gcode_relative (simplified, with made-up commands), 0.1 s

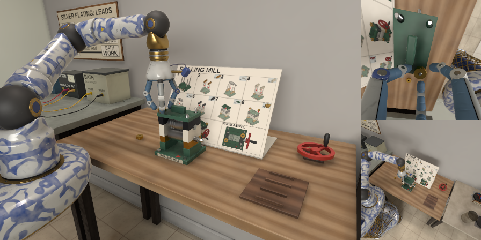R 405 -186 169, 0 0 -100, -93 36 0, 43, tips 0 -30 146, 26 14 147, -25 15 146. Base. Camera -169 -658 383, 77 54 -33, 56 -83 -4

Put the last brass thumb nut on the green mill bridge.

G91 G1 X0.9 Y2.4 Z4.7 A0.0 B0.0 C5.5 S49.9
